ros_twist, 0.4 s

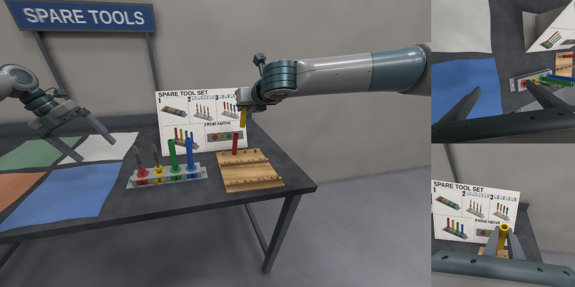R 706 -242 243, 85 -3 -53, -4 -100 0, 21. L 691 307 130, 0 -42 -91, 1 -91 42, 128. Base. Head -11 32. Camera 143 -18 449, 83 -17 -53, -20 -98 0

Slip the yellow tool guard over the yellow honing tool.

right_twist: {linear: {x: -0.044, y: 0.209, z: 0.048}, angular: {x: 0.00, y: 0.00, z: 0.00}}
right_gripper: {position: 0.011}
left_twist: {linear: {x: 0.000, y: 0.001, z: 0.000}, angular: {x: 0.00, y: 0.00, z: 0.00}}
left_gripper: {position: 0.128}
cmd_vel: {linear: {x: 0.000, y: 0.000}, angular: {z: 0.000}}
head: {pan: 0.00, tilt: 0.00}
